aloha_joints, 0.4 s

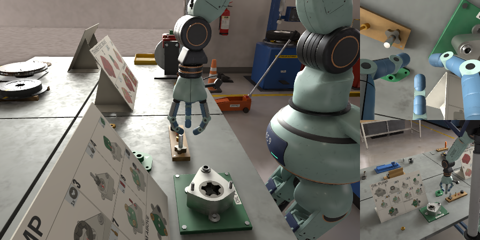R joints -11 17 127 -1 29 -75, 361 77 132, 0 1 -100, 4 100 1, 31, tips 0 -25 146, 20 12 145, -20 11 145. Torso joints 292. Base. Camera 416 678 456, -5 -89 -45, -100 4 2
[-0.196, 0.305, 2.211, -0.022, 0.511, -1.314, 0.22, 0.000, -0.025, 0.146, 0.020, 0.012, 0.145, -0.020, 0.011, 0.145, 0.292, 0.000, 0.000, 0.000]

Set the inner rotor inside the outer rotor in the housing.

[-0.053, 0.377, 2.195, -0.006, 0.448, -1.429, 0.25, 0.000, -0.025, 0.146, 0.023, 0.012, 0.146, -0.022, 0.013, 0.146, 0.292, 0.000, 0.000, 0.000]
